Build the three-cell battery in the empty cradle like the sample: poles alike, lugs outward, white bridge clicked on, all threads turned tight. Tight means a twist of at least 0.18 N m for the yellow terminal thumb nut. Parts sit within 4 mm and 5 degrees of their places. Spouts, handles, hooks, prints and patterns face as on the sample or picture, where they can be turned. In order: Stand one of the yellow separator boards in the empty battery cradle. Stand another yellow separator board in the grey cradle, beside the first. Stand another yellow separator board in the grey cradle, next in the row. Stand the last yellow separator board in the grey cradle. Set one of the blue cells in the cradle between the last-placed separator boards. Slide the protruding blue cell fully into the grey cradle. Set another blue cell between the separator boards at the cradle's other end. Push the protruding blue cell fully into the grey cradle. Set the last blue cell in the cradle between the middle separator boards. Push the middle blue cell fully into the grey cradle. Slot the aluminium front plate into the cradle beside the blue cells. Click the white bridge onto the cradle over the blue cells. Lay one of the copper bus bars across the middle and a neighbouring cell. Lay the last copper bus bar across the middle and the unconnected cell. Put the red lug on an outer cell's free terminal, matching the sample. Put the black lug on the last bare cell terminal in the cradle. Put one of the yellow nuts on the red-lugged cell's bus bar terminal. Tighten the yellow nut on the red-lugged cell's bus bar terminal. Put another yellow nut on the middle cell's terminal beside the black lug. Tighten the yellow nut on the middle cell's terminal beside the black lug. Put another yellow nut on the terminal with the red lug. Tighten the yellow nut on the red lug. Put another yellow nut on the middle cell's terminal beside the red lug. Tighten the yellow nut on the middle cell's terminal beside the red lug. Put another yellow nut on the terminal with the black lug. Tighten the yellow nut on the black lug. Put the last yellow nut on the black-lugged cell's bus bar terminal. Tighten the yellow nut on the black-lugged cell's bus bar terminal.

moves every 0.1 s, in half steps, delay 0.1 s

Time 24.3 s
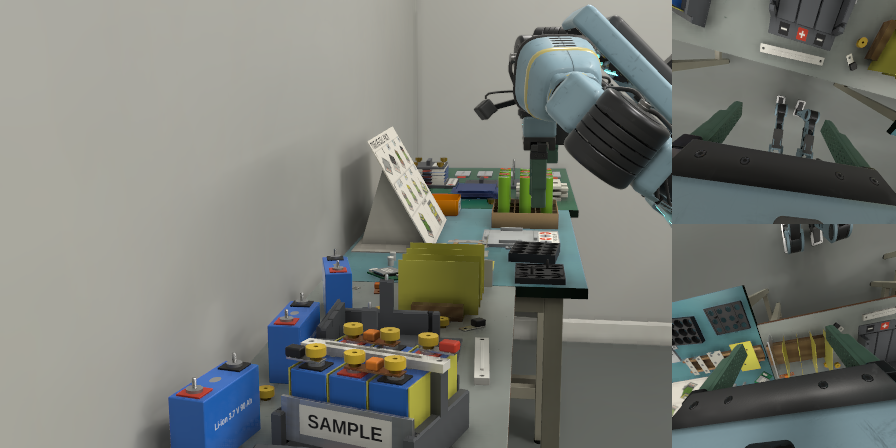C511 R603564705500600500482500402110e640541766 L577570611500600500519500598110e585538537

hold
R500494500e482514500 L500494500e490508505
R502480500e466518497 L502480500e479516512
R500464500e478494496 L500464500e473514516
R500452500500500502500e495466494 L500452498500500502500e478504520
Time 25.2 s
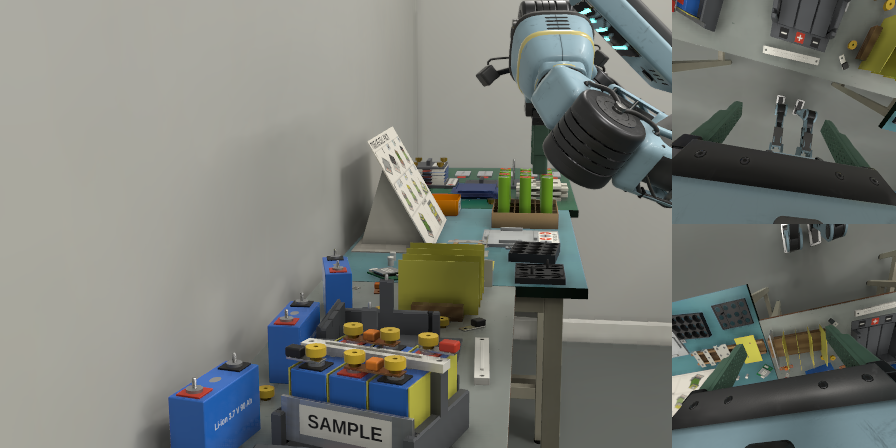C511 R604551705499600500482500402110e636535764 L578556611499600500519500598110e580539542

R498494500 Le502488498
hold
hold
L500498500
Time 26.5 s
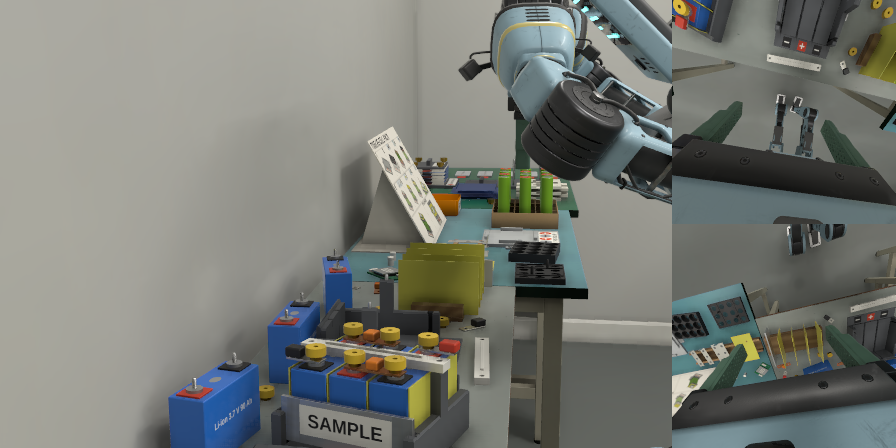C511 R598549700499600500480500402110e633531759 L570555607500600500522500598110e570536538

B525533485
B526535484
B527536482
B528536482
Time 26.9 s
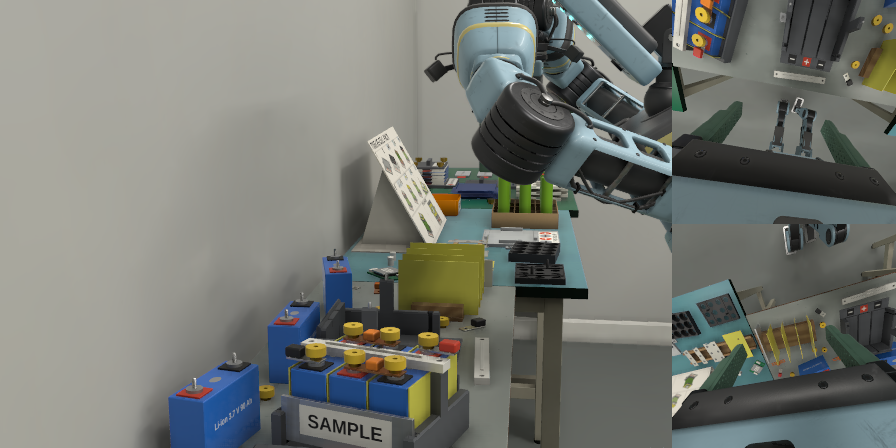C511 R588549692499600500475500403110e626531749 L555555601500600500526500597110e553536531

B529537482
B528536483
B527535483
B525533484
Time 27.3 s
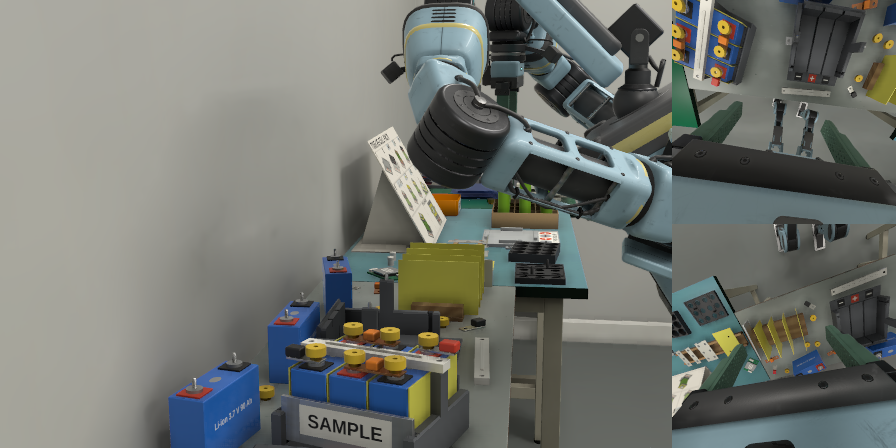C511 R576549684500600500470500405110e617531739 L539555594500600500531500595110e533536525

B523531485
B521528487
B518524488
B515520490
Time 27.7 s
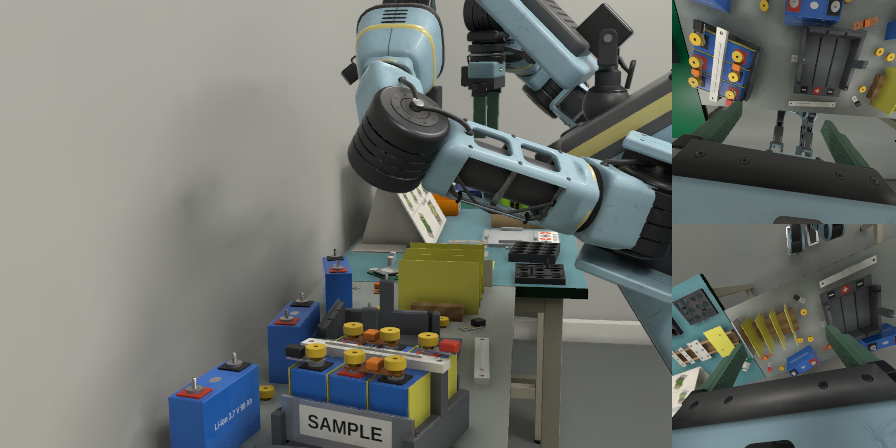C511 R566549677500600500466500406110e609531731 L525555589500600500535500594110e516536521

B512516493
B509511495
B505506497
hold
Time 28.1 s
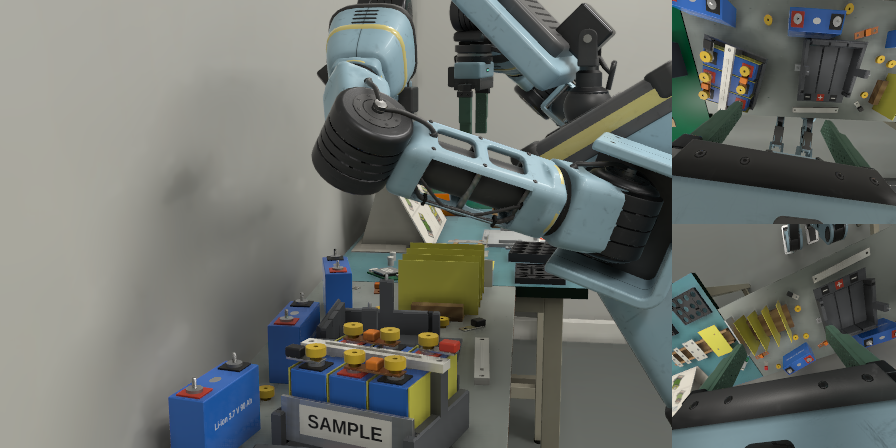C511 R560549674500600500464500407110e605531726 L517555587500600500538500593110e506536519

hold
hold
hold
hold
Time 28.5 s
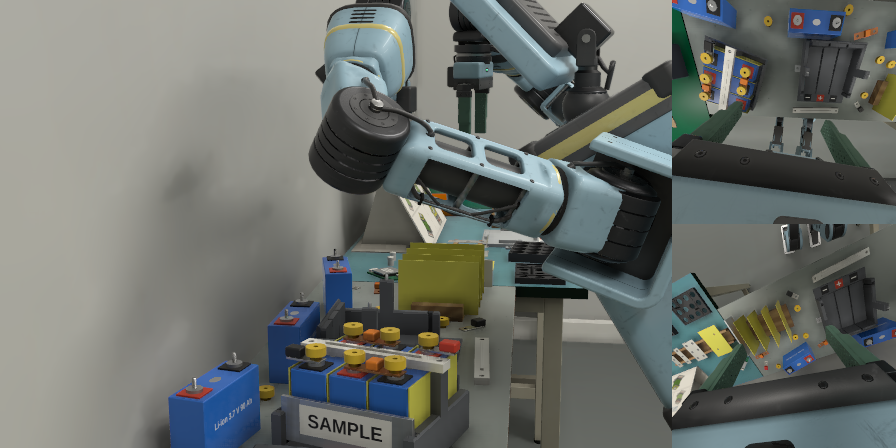C511 R561549674499600500463500407110e605531726 L517555587500600500538500593110e506536519

R498512502500498500460 L493508491e506494481
R498528504500498500460 L484516477e511494465
R495550507500496500460 L472526458e517500440
R491570509500494500460 L463538443e523504426
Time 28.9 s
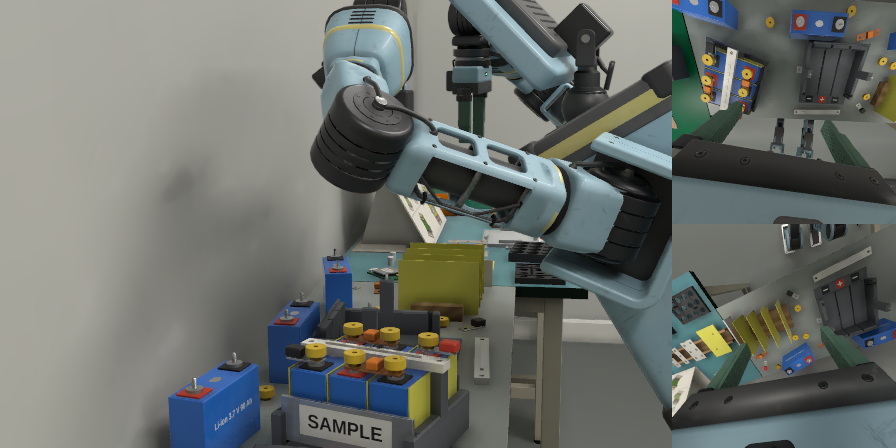C511 R560552675500600500464500407090e605533727 L515557585500600500538500593110e507535515

R491586513500492500460 L454546432e527514419
R491594513500492500466 L447550426e525532421
R489598513500492500500 L447552424e524544428
R489598513498492500500 L447552422e526546431
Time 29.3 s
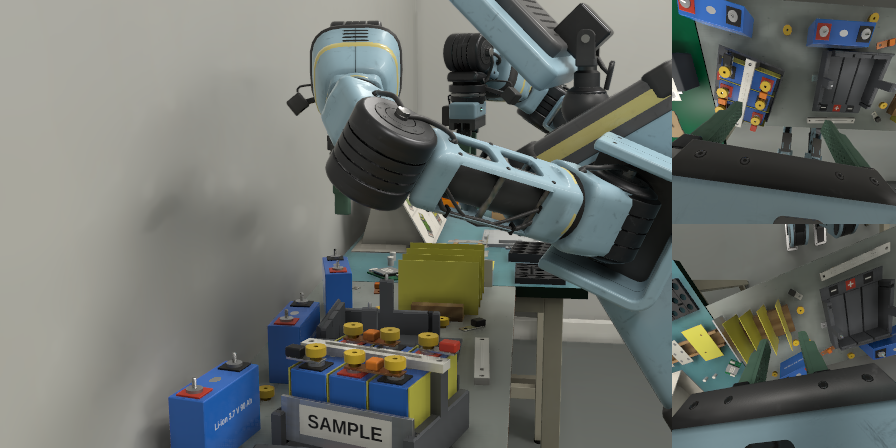C511 R558569677500600500469500405033e608542730 L505566571500600500538500593110e512539499

R489598513498492500500 L447552424e529540439
R489596515500492500500 L447552424e531534445
R491586513500492500500 L447552424
R493572511500494502500 L447550424
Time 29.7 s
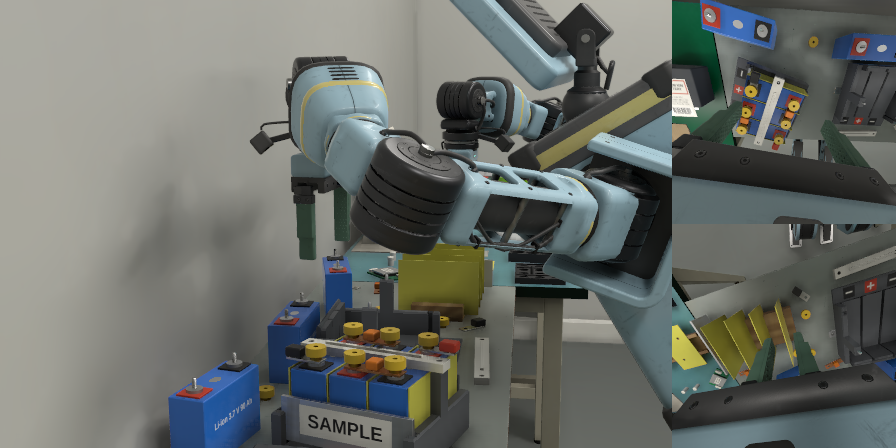C511 R556591680500600500475500403028e610552733 L494577555500600500538500593110e518547485

R495552509500496502500 L451548430
R496530504500498500500 L458540440
R498516502 L470530457
L482518474
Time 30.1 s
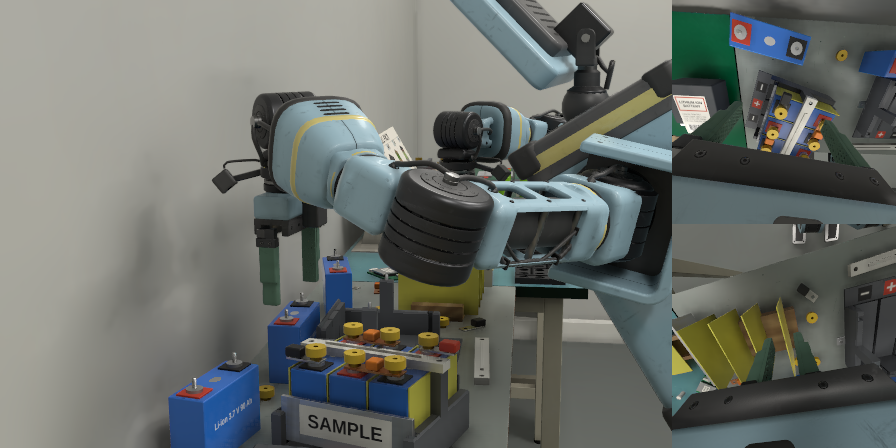C511 R554603682500600500478500402028e612558734 L483587540500600500538500593110e524554477

L491508487
hold
hold
hold
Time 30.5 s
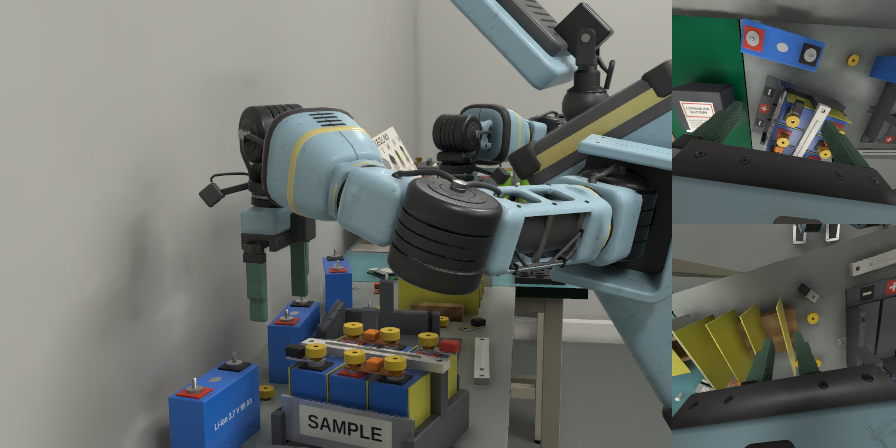C511 R554604682500600500478500402028e612558734 L481590536500600500538500593110e526555475

hold
hold
L500500502
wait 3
R498514498
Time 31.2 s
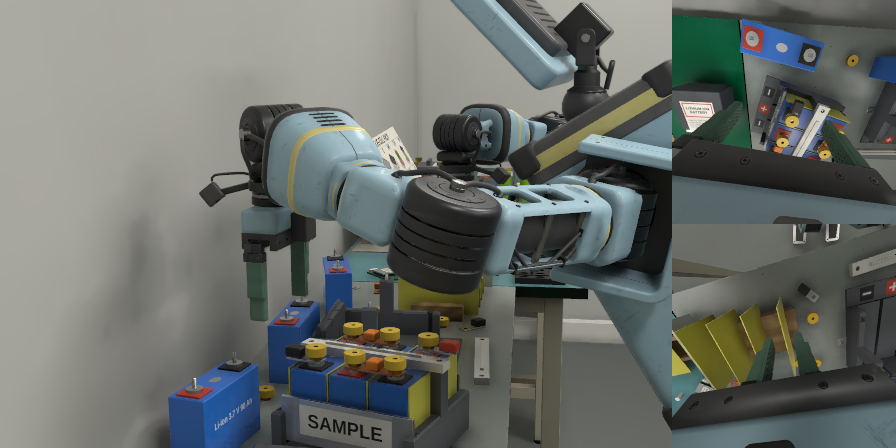C511 R554603682500600500478500402028e612558734 L481590537500600500538500593110e525555476

R498528498500498500500
R498540498
R500546498
R500540498
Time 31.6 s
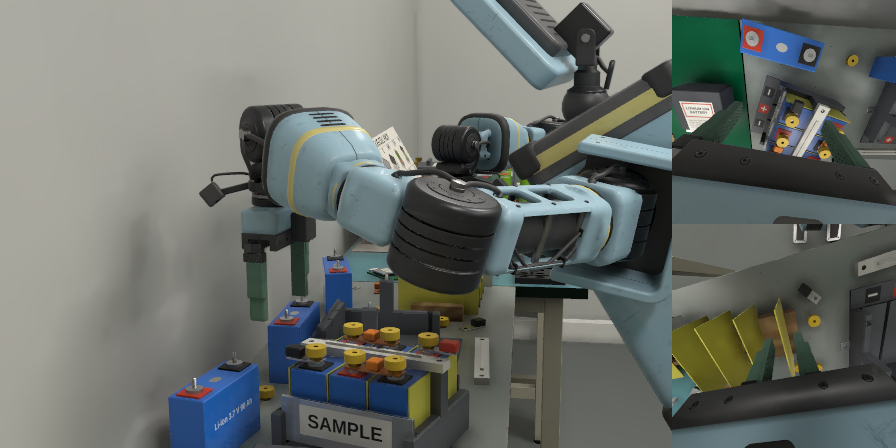C511 R554610682500600500479500402028e611560734 L481590537500600500538500593110e525555476

R500530500
R500516500
hold
hold
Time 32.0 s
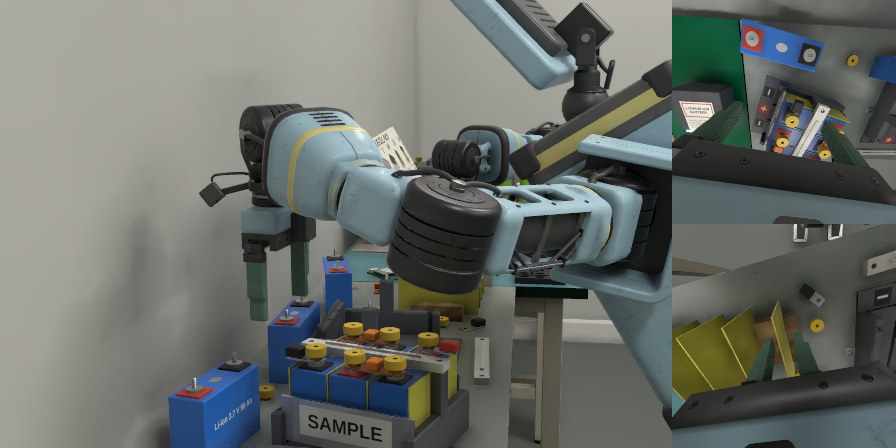C511 R554615682500600500479500402028e611563734 L481590537500600500538500593110e525555476

R500500500500500500495
hold
R500500500500500500495
hold
R500500500500500500495
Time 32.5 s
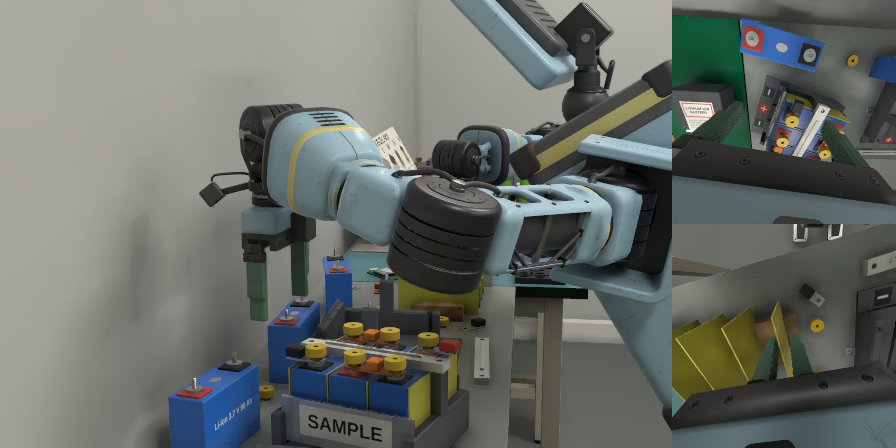C511 R554615682500600500479500402018e611563734 L481590537500600500538500593110e525555476

hold
R500500500500500500496
hold
R500500500500500500497
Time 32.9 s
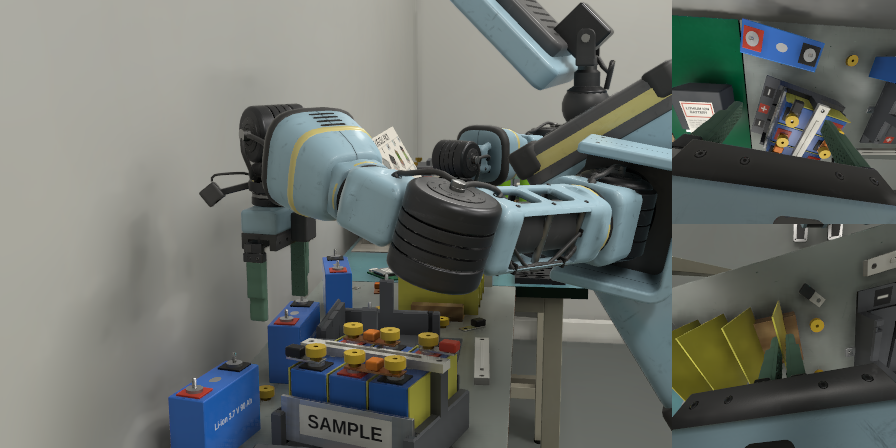C511 R554615682500600500479500402007e611563734 L481590537500600500538500593110e525555476

hold
hold
R500500500500500500497
hold
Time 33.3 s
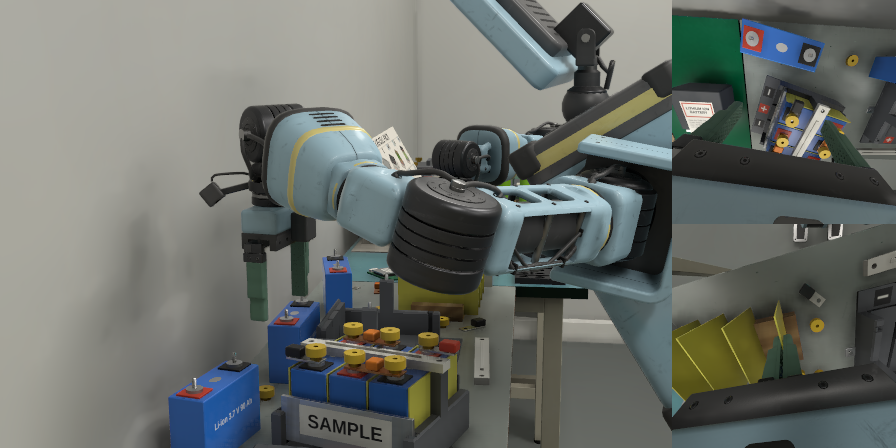C511 R554615682500600500479500402001e611563734 L481590537500600500538500593110e525555476

hold
R500486500e502486502
R500468500
R498446496
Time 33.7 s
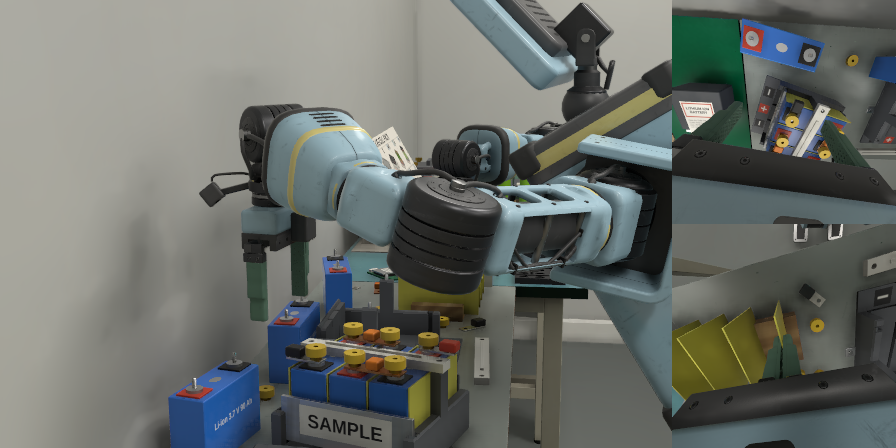C511 R554615682500600500479500402001e611562734 L481590537500600500538500593110e525555476

R493430489
R483424467
R473428444 L500500500
R468434431e421458467 Le500500500
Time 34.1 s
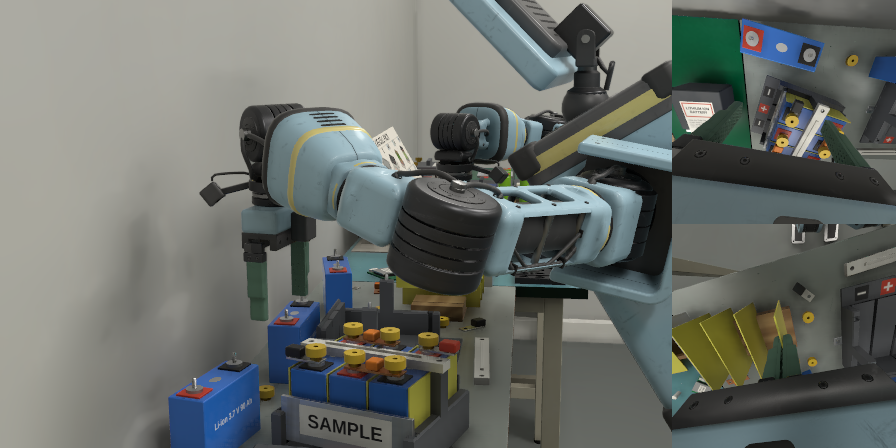C511 R552601678499600500479500402001e607557733 L481590537500600500538500593110e525555476

R465438427e420452459
R463442425
R463446421
R460456415
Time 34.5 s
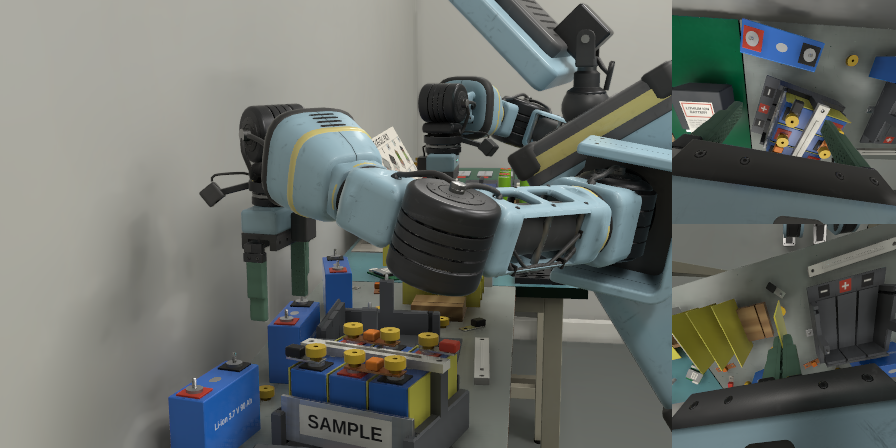C511 R545587663500600500479500402001e590547724 L481590537500600500538500593110e525555476

R458470411500498502500
R456486410e427478430
R455498408e433478426
R455510408
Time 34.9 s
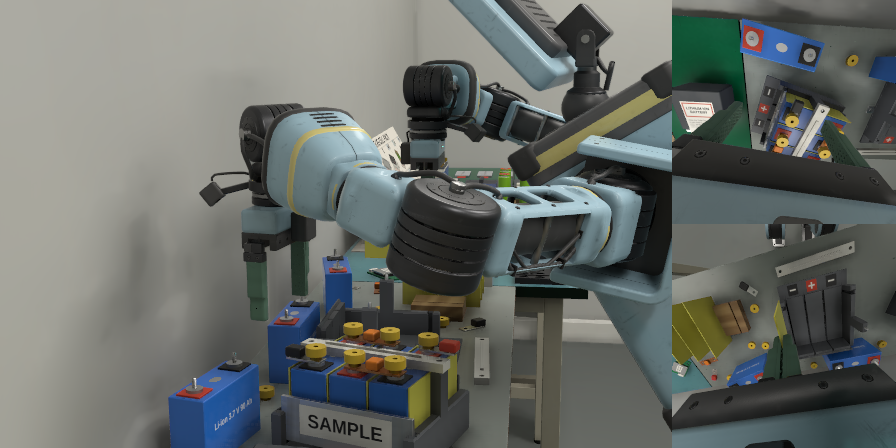C511 R536580644499600500480500402001e573541710 L481590537500600500538500593110e525555476

R457516407
R457518407
R458516409
R460514415
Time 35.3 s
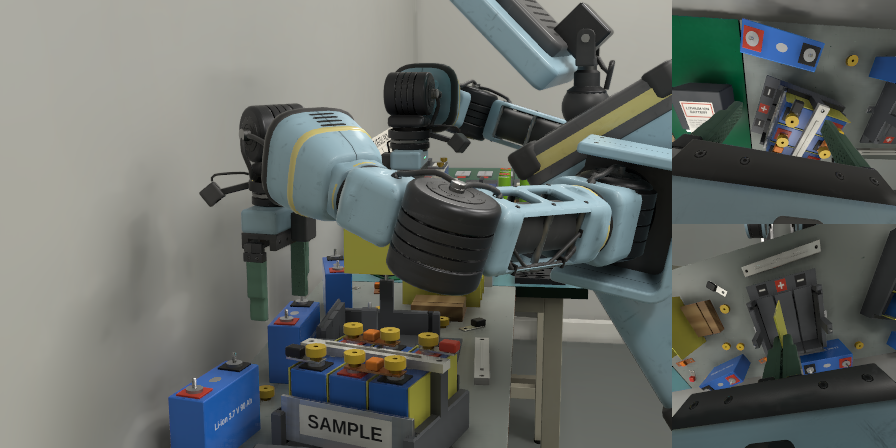C511 R527583624499600500480500402001e560540693 L481590537500600500538500593110e525555476

R465510429
R475508450e484494451
R485506471e491496471
R493502487
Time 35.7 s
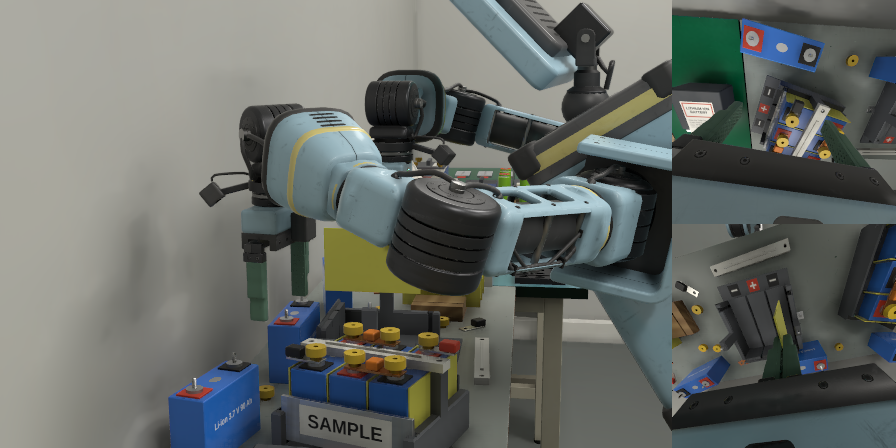C511 R520586608500600500480500402001e553540678 L481590536500600500538500593110e525555476

R497500494
hold
R500500500500498500500
hold
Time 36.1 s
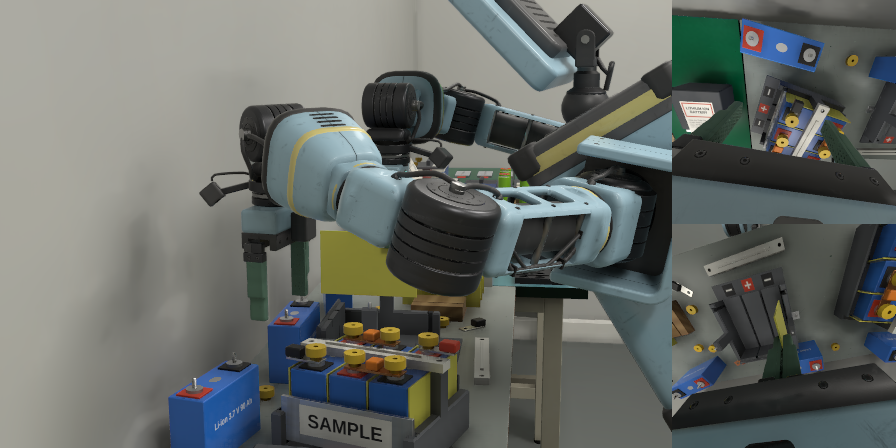C511 R519586606499600500480500402001e553540676 L481590537500600500538500593110e525555476

hold
R502510496
R503520494
R504528496
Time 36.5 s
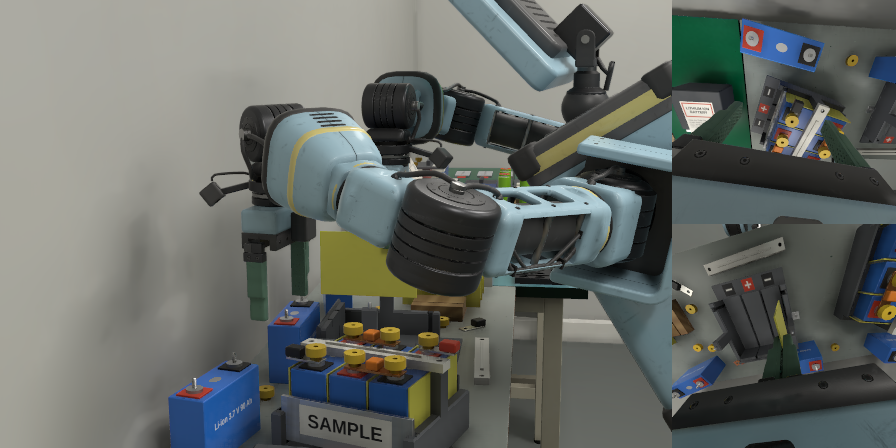C511 R519587606499600500481500402001e552541676 L481590537500600500538500593110e525555476

R502534498
R500544500
R500552500
R500560500
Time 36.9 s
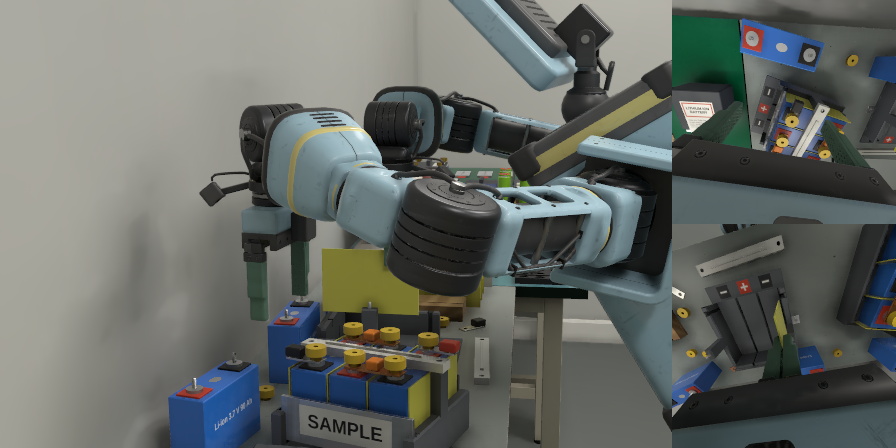C511 R519594605499600500481500402001e552545676 L481590537500600500538500593110e525555476

R500564500
R496564500
R494558501
R496546500
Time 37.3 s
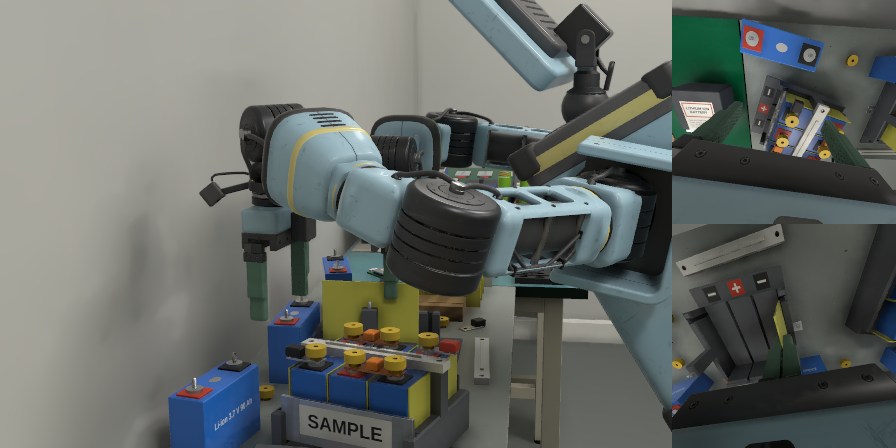C511 R519607605499600500481500402001e551552677 L481590537500600500538500593110e525555476

R498532500
R500524500
R500518500
hold
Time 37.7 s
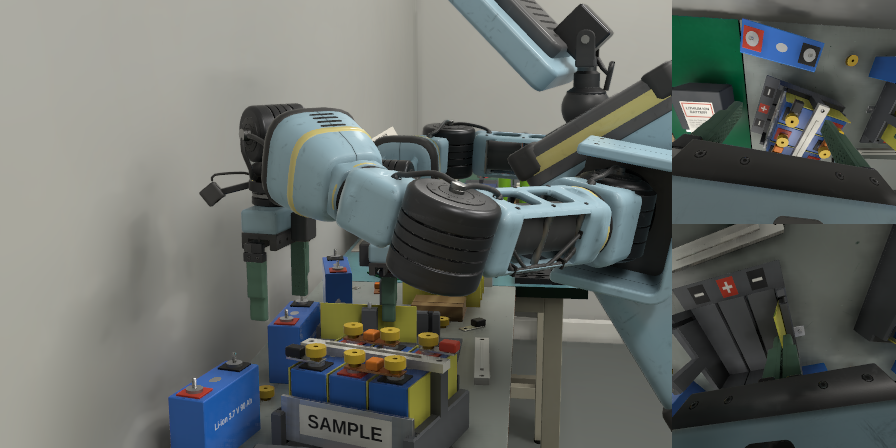C511 R518616605499600500481500402001e550557677 L481590537500600500538500593110e525555476

R500506500
R500506500500500500500
hold
R500506500500500500515
hold
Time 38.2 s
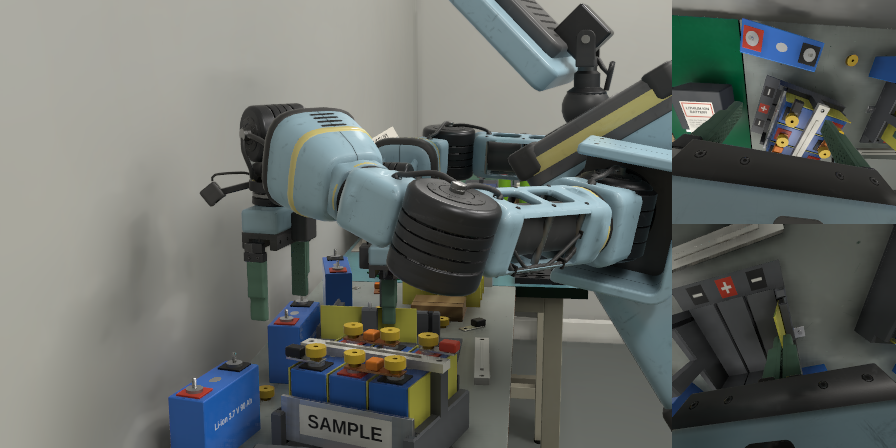C511 R518616605499600500481500402001e550557676 L481590537500600500538500593110e525555476

hold
hold
hold
hold
R500484500
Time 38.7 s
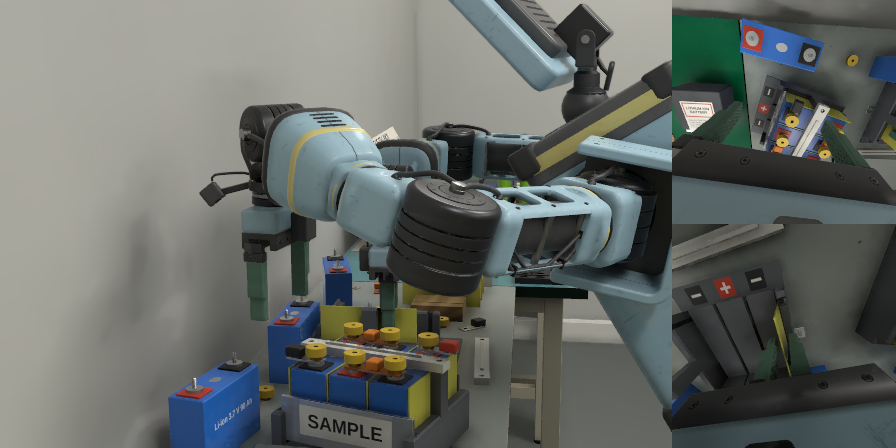C511 R518617605499600500481500402016e550557676 L481590537500600500538500593110e525555476

R500466502e502474500
R503442508
R510428521500500500512
R525444552
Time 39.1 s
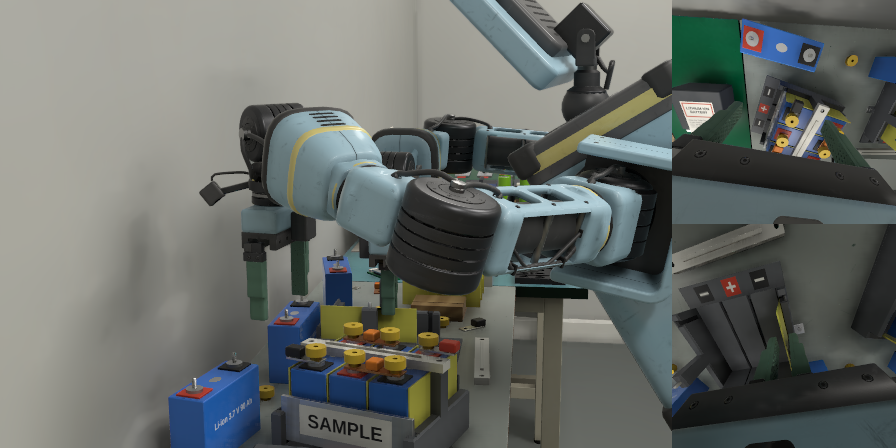C511 R518610606499600500481500402016e551553677 L481590537500600500538500593110e525555476

R536470583
R543490601
R545496602500502498500
R547498602e561502593
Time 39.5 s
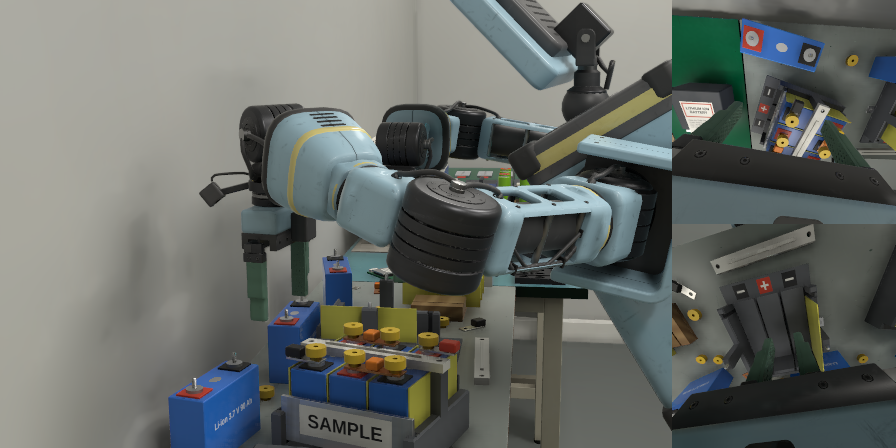C511 R525602621499600500481500402028e558549693 L481590537500600500538500593110e525555476

R545498600e570500590
R545498600e576502584
R545498600e584504581
R545498602e589504572
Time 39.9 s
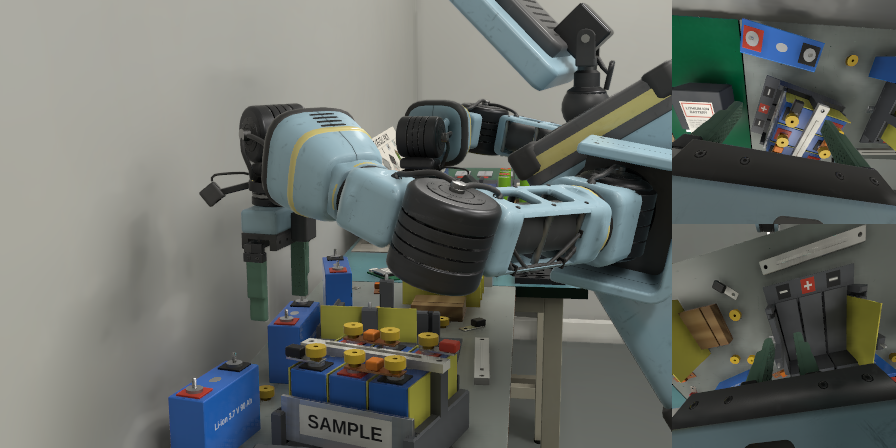C511 R535601643499600500480500402028e572550712 L481590537500600500538500593110e525555476

R545496600500502500500
R545496600
R545498600
R543498601
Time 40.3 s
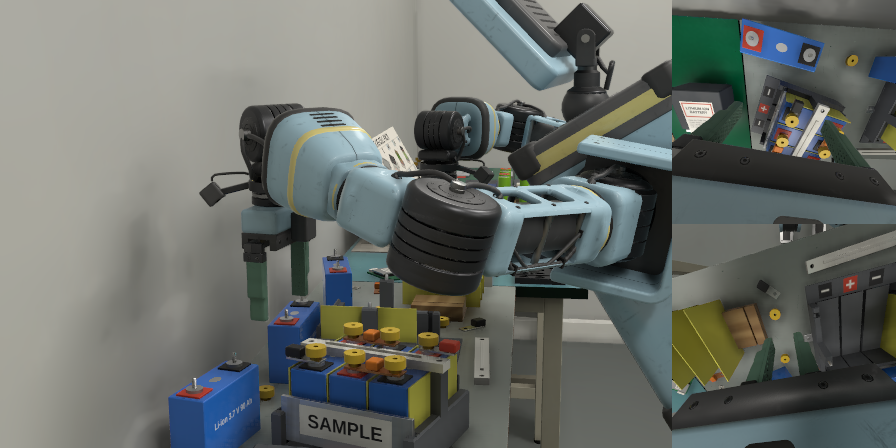C511 R545600666499600499479499402028e593552727 L481590537500600500538500593110e525555476

R543498599e601510533
R540508591e593510524
R535518577e580512515
R523520554
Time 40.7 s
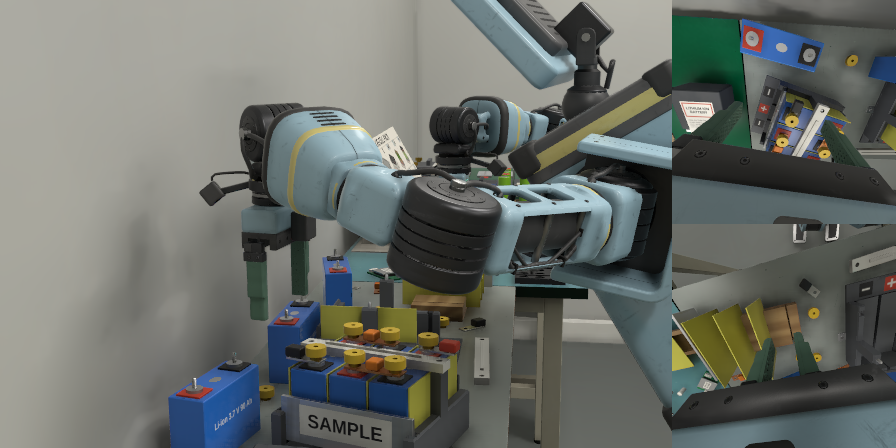C511 R554601687499600499479499402028e615555734 L481590537500600500538500593110e525555476

R513514531
R505510514502502500500
R502506504
hold
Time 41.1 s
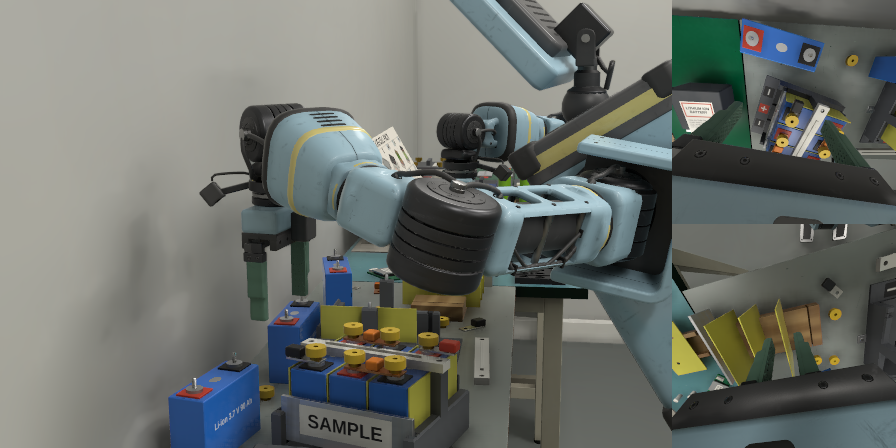C511 R557604695499600500479500402028e624557736 L481590537500600500538500593110e525555476

R500500500
hold
hold
R496512500
R492526503
